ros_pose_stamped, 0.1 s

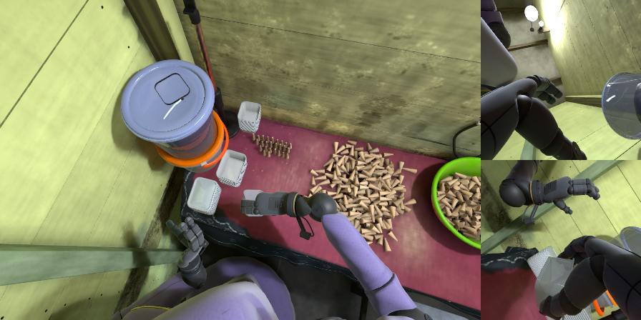R 340 -301 119, 43 24 -87, 39 82 41, 59, tips 17 2 105, 26 77 106, 7 77 106. L 371 -101 239, 86 9 51, 39 54 -75, 83, tips 17 11 104, 26 -92 106, 7 -92 106. Camera 222 -247 856, 34 -10 -94, -47 -88 -7
right_pose: {position: {x: 0.3396, y: -0.3011, z: 0.1194}, orientation: {x: 0.243, y: 0.936, z: 0.174, w: 0.184}}
right_gripper: {position: 0.0594}
right_thumb: {thumb_x: 0.0171, thumb_y: 0.0016, thumb_z: 0.1054}
right_index: {index_x: 0.0263, index_y: 0.0766, index_z: 0.1064}
right_middle: {middle_x: 0.0072, middle_y: 0.0766, middle_z: 0.1064}
left_pose: {position: {x: 0.3705, y: -0.1013, z: 0.2390}, orientation: {x: -0.271, y: 0.414, z: -0.399, w: 0.772}}
left_gripper: {position: 0.0826}
left_thumb: {thumb_x: 0.0165, thumb_y: 0.0108, thumb_z: 0.1038}
left_index: {index_x: 0.0263, index_y: -0.0918, index_z: 0.1064}
left_middle: {middle_x: 0.0072, middle_y: -0.0918, middle_z: 0.1064}

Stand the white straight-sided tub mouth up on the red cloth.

right_pose: {position: {x: 0.3376, y: -0.3131, z: 0.1063}, orientation: {x: 0.230, y: 0.935, z: 0.117, w: 0.241}}
right_gripper: {position: 0.0447}
right_thumb: {thumb_x: 0.0168, thumb_y: 0.0052, thumb_z: 0.1057}
right_index: {index_x: 0.0263, index_y: 0.0735, index_z: 0.1064}
right_middle: {middle_x: 0.0072, middle_y: 0.0750, middle_z: 0.1064}
left_pose: {position: {x: 0.3704, y: -0.1014, z: 0.2390}, orientation: {x: -0.271, y: 0.414, z: -0.399, w: 0.772}}
left_thumb: {thumb_x: 0.0166, thumb_y: 0.0109, thumb_z: 0.1037}
left_index: {index_x: 0.0263, index_y: -0.0930, index_z: 0.1063}
left_middle: {middle_x: 0.0072, middle_y: -0.0915, middle_z: 0.1063}
